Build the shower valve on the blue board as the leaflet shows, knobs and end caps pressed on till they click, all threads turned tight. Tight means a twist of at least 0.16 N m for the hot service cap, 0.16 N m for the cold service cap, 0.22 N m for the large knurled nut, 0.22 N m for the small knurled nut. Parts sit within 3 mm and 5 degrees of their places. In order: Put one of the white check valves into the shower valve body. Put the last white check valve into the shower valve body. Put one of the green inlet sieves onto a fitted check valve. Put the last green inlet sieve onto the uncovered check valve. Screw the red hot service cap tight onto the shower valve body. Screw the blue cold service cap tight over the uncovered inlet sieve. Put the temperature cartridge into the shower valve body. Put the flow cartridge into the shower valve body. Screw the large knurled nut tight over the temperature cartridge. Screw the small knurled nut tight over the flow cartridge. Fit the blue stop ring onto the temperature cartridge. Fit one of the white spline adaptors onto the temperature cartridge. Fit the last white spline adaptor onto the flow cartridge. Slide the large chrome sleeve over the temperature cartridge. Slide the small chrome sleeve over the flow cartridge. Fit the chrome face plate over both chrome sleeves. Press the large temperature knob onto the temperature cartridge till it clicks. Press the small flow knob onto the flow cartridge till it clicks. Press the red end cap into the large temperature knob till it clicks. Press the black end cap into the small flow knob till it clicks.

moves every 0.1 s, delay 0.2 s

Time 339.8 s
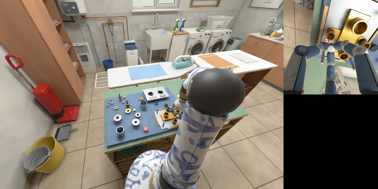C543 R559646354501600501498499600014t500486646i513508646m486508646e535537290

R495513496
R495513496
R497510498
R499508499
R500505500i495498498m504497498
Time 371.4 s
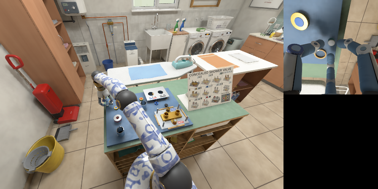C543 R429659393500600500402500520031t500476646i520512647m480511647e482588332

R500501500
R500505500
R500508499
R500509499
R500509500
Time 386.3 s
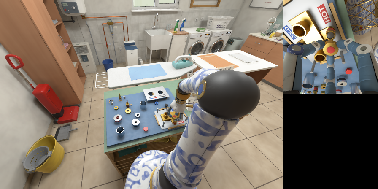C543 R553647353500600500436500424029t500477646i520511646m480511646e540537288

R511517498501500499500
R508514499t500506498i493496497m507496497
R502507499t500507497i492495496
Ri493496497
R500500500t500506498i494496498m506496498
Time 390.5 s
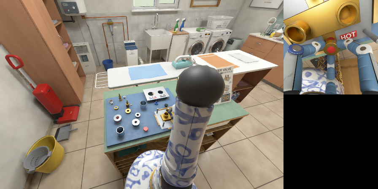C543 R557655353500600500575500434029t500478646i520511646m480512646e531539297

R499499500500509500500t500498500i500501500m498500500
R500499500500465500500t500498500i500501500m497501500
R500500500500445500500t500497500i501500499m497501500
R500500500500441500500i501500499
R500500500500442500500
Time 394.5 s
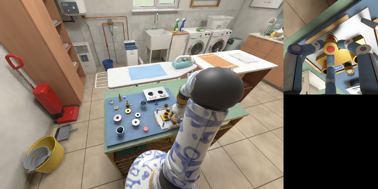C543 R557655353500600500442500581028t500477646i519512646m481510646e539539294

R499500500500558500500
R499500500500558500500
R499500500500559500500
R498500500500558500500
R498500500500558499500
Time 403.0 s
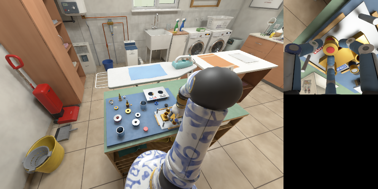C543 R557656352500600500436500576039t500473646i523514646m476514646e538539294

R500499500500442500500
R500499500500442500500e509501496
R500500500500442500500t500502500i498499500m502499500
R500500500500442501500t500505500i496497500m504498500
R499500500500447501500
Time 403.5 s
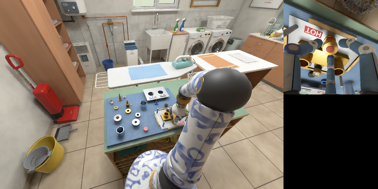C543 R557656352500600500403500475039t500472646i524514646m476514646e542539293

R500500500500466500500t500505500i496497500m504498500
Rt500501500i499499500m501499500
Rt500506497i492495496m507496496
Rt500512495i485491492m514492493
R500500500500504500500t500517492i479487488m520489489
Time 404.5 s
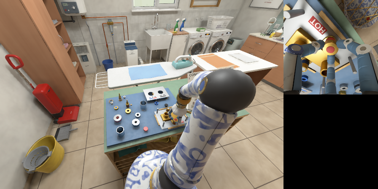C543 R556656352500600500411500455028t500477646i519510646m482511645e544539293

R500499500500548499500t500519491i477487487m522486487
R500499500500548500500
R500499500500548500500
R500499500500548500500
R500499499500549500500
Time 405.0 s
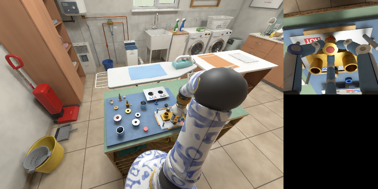C543 R556656353500600500411500546028t500477646i518511646m482511645e541539294

R500499499500548499500
R500500499500548499500
R500499499500549500500
R499499499500547500500
R499500499500534500500
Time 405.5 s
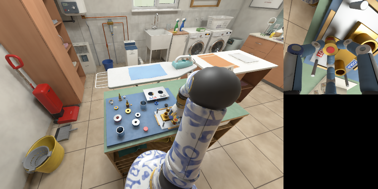C543 R557656353500600500484500599028t500478646i518511646m481511646e538539295

R499499499500521500500
R499499499500515500500
R499499499500514500500
R499499499500514500500
R499499499500514500500
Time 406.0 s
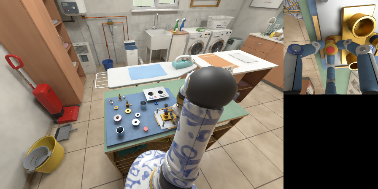C543 R557656353500600500539500592028t500478646i518511646m481511646e536539295

R499499499500514500500i478486486m522484486
R499499500500514500500
R499499500500514500500
R499500500500513500500
R498500500500510500500i476489486m521484486
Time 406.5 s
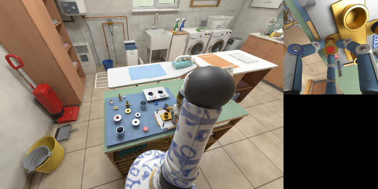C543 R557656353500600500562500578028t500478646i520509646m482512646e535539296

R498499500500507501500
R500500500500499500500
hold
Ri475490486m520483487
hold
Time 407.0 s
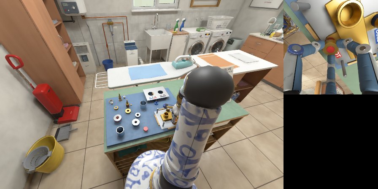C543 R557656353500600500568500573027t500478646i520509646m482511646e535539296

hold
R499500500500505500500
R499500500500510500500
R500500500500507500500
Ri474491485
hold
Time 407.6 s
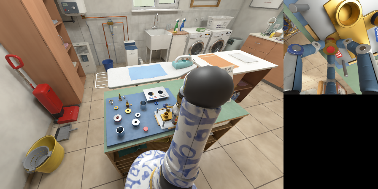C543 R557656353500600500573500569027t500478646i520509646m482511646e535539296

hold
R499500500500498500500t500509496i486495494m510491494
R499500500500496500500t500499500i500499500m501500500
R500500500500497500500i501500500m499500500
Rt500498500i501500500m499500500
Rt500498500i501501500m499500500
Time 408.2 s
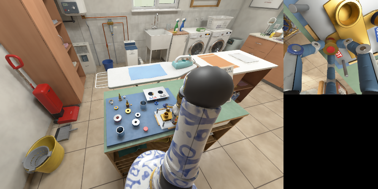C543 R557656353500600500571500570029t500477646i520510646m481512646e535539296

R499498500t500501500i499500500m501499500
R498487500500498500500t500495500i505503500m495503500
R494476502500496500500i505504500m492503500
R480473506500493500500t500494500i505504500
R465476511500491500500m496501500
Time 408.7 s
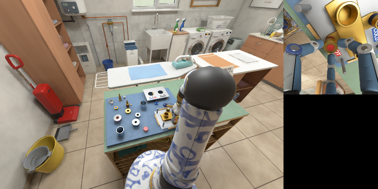C543 R556652353500600500569500572037t500473646i523512646m478514646e535538294

R455485514500490500500
R452494516500489500500
R450498516499489500500i500501500
R450499516500489501500
R450500516500489501500
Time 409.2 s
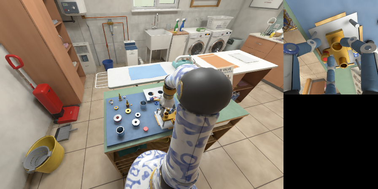C543 R534643360501600500554499584046t500469646i527515646m473516646e530537290

R450500516500489501500
R450500516500489501500
R449499515501488501500
R450499515501488501500
R450499516500489500500
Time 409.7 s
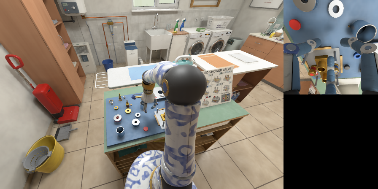C543 R506643368501600500535500594047t500469646i527516646m473516646e523540299

R450500516500489500500
R451500516501489501500
R450499516501489501500
R449500516501489501500
R450502516500489501500
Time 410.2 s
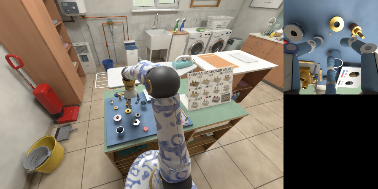C543 R478643377501600500514500599047t500469646i527516646m473516646e514546310

R452506515500489500500
R457518514501489500500
R465529511501490501500
R479530507501491501500
R492526503501493501500
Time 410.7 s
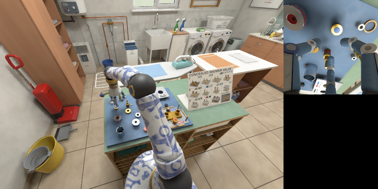C543 R452649385501600500493501600047t500469646i527516646m473516646e500560322

R498515501
hold
hold
hold
hold
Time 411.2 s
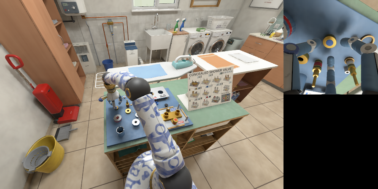C543 R447658386500600500485500599047t500469646i527516646m473516646e496567327

R500505499500499500500
R500511497
R500512498
R500511500
R500508500
R500504500
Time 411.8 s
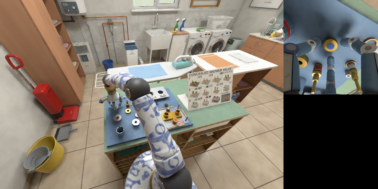C543 R448661386500600500484500599047t500469646i527516646m473516646e495568327

hold
R500501500
Rt500501500i498499500m502499500
Rt500507500i493496500m507496500
Rt500511500i490494500m510494500
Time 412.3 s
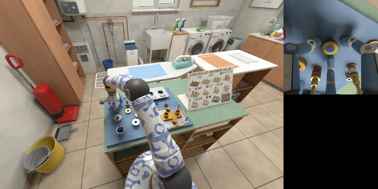C543 R447664386500600500484500599047t500469646i527516646m473516646e495569328

Rt500511501i491494500m510494500
Rt500501500i498498499m502499499
Rt500502498i495497497m505497497
R500500500t500506496i490494494m510494494
Rt500508496
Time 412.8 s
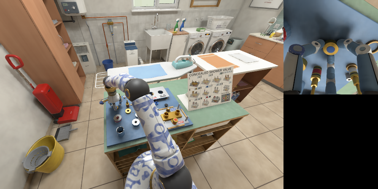C543 R447664386500600500484500599031t500476647i520512647m480512647e495569328

Rt500510496i489493495m511494495
hold
Rt500509497
hold
Rm510493496
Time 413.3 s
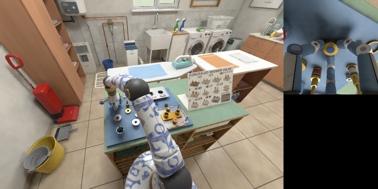C543 R447664386500600500484500599029t500477646i519511646m481511645e495569328

R500498500500499500500
R501488500500497500500
R502477500500492500500
R505465499500482500500
R512457499499474500500
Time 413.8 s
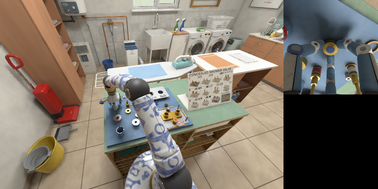C543 R448662386500600500482500598029t500477646i519511646m481511646e495568327

R526462498499470500500
R539472498500468500500
R547485497499467500500
R551495496499468499500e536484493
R552500497499468499500
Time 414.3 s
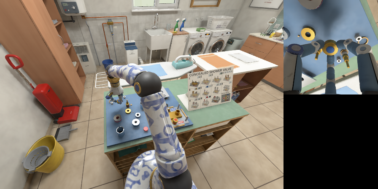C543 R459643385499600501438499579029t500477646i519511646m481511646e506557322

R552501496499468500500
R553502496499468500500
R553502496499468499500
R552502497499468499500
R552502497499467499500
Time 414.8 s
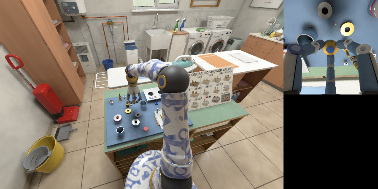C543 R487642383499600501404499527029t500477646i519511646m481511646e525549317

R552501496500468500500
R552501496500468500500
R551501497499468499500
R551502497499468499500
R552503496499468500500
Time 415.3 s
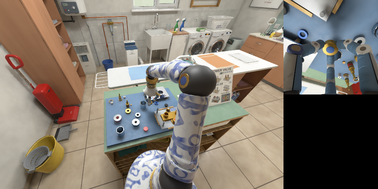C543 R516643381499600501406499466029t500477646i519511646m481511646e539546310

R549504496500469500500
R539507497500474500500
R525509498500482499500
R512506500500491499500
R503502500500497500500
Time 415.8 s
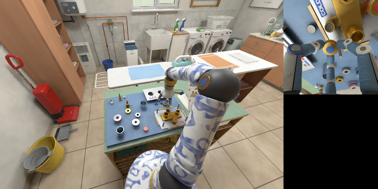C543 R543646380499600500440499420029t500477646i519511646m481511646e552547307

Rt500510496i491494496m510493495
R500499500
R501501500
R506509499502500499500
R510516498503500498500
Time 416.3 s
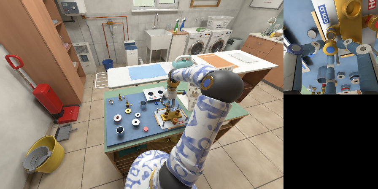C543 R546647379499600500447500415029t500477646i519511646m481511646e554548307

R507513498
R502507499
hold
hold
hold
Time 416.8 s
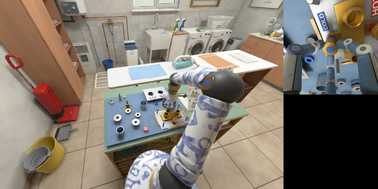C543 R549653379501600502447503415029t500477646i519511646m481511646e555549307

R500501500501500500500
R500503500
R500504500
R500504500
R499503500
R499501500
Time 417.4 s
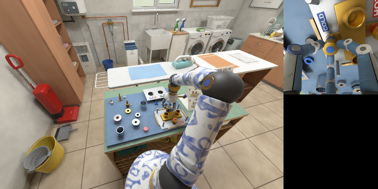C543 R549654379501600503447503415029t500477646i519511646m481511646e555549308

R500500500
hold
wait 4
R499500500500525501500i490493496m510492496
R499500500500550502500t500511495m510492495
R499500500500557502500i489493495
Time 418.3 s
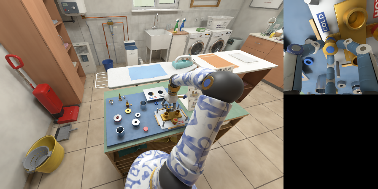C543 R549655379501600503442503418029t500477646i519510646m481511646e555549308

R500500500499557502500
R500500500499558501500i489494495
R499500499499558501500
R499500499499558501500
R500500499499559500500
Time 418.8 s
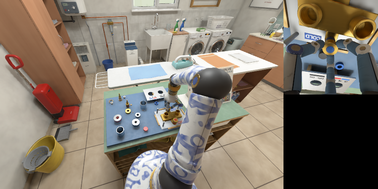C543 R549655379500600501401500514029t500477646i519510646m481510646e548548310

R499500499499558500500
R499500499500557500500i491493496m512492494
R499499499500558500500
R499499499500558500500
R499500499500557500500
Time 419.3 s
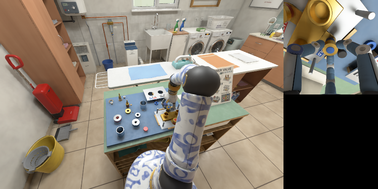C543 R549655379500600500471500596029t500478645i518511646m479511646e541547311

R499500499500558500500
R499500499499559500500
R498500499499557500500
R498500499500557500500i489492495m512490494
R498500499500558499500
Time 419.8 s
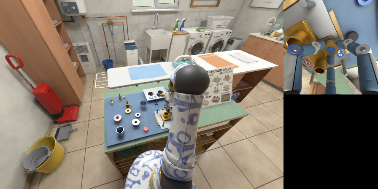C543 R549655379499600500573501568029t500478645i519511646m480511646e535547313

R498500499499558500500
R498500499499558500500
R498500499499558500500
R498500499500558500500t500507497i490495496m509493496
R498500499500558500500t500502499i496498499m503497499e490502502
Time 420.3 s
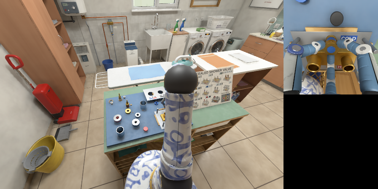C543 R549655379499600500593500464029t500479645i520511647m481511646e527548314

R498500500499550500500t500499500i500501500m499500500
R499500500499508500500t500499500i500501500m498501500
R499500499500464500500t500499500i500502500m497501500
R500500499500445500500t500498500i500501499m497501500
R500500500500442500500t500498500m497501500
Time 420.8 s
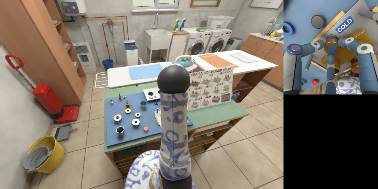C543 R549655379500600500566500425033t500477645i523513647m480512646e524548315

R500500501500441501500
R500500500500442501500
R500500500501442501500i500499500
R500500500501442500500i501500500
R501500500500443500500t500499500i501501500m499501500
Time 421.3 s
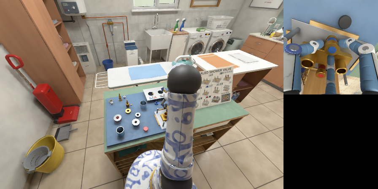C543 R549655379499600500596501528036t500475645i523513647m477513646e531547313

R500500500500442500500
R500500500500442501500
R500499500500442501500t500499501
R501500500500442500500t500499501
R500500500500443500500t500499501
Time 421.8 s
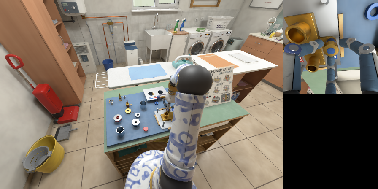C543 R549655379499600500528500596039t500474646i524514647m476514646e536547312

R500500500500442500500t500499500e515501498
R500500500500443500500t500499500
R501500499500443500500
R500500500500442500500
R500500500500442500500
